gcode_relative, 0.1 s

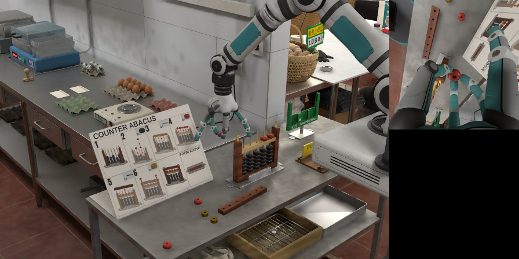R 633 128 222, 1 1 -100, 90 -44 0, 23, tips 0 -19 146, 95 -31 142, 12 17 146, -11 15 145, -91 -29 144. Base. Camera -635 1212 987, 73 -55 -41, -61 -79 0

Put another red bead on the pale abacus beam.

G91 G1 X-1.1 Y-22.1 Z5.0 A-0.2 B-0.1 C3.7 S7.9
M100 (little) 1.7 1.0 1.1
